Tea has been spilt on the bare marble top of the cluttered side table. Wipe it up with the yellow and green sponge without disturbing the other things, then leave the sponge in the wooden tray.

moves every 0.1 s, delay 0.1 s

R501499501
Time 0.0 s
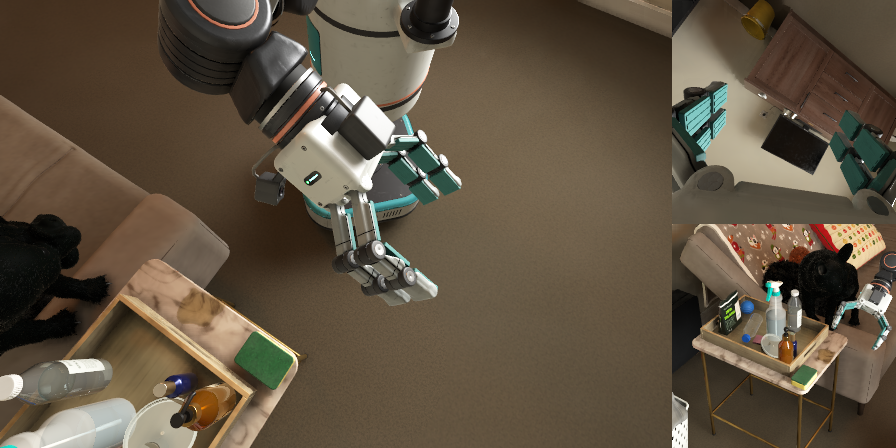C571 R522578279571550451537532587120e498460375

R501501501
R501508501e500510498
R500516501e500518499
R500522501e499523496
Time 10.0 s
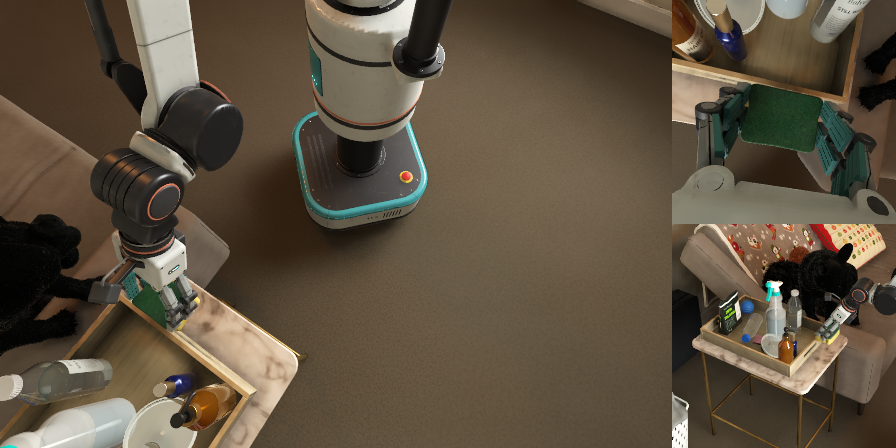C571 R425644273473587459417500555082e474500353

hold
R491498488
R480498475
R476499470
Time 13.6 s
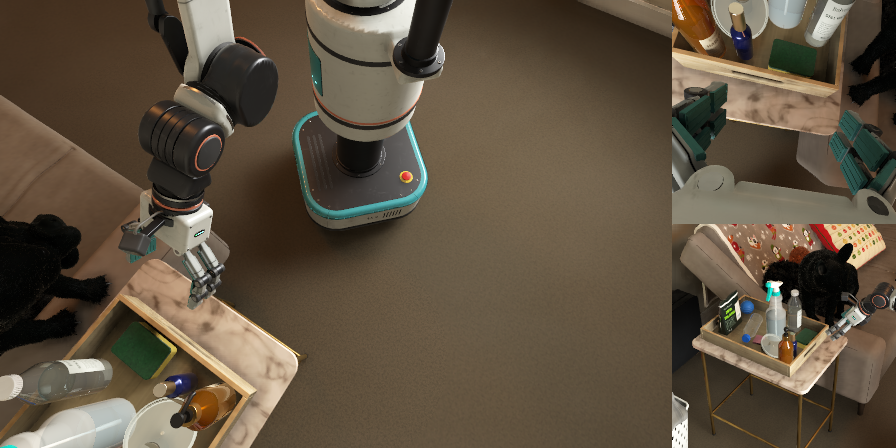C571 R432637282465579449417500556120e478494358

hold
hold
hold
hold
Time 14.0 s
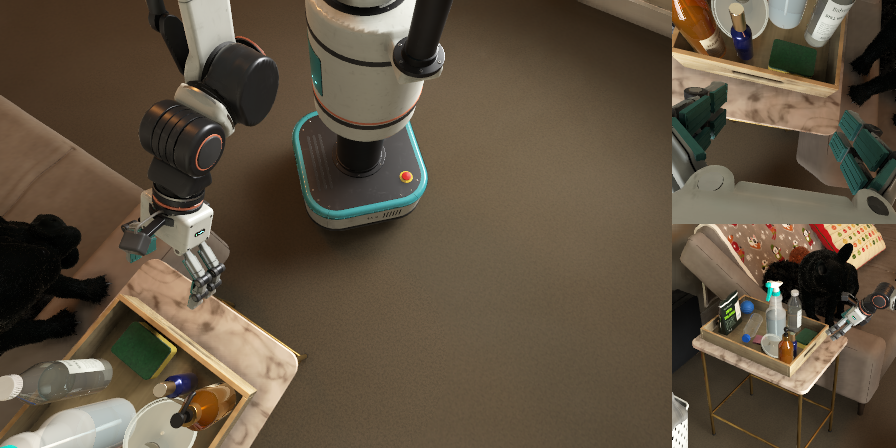C571 R432637282465579449417500556120e478494358

hold
hold
hold
hold
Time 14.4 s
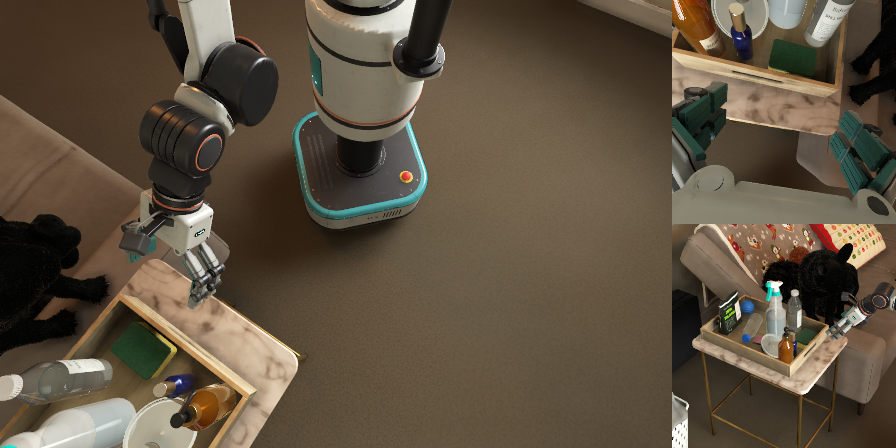C571 R432637282465579449417500556120e478494358

hold
hold
hold
hold
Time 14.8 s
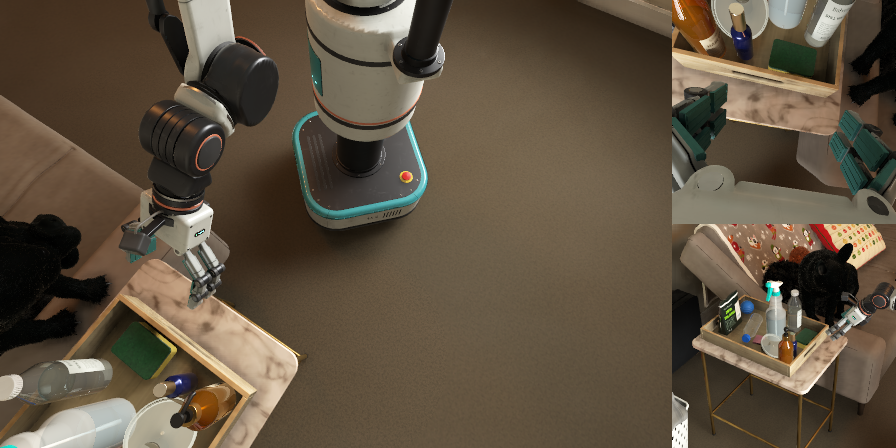C571 R432637282465579449417500556120e478494358

done
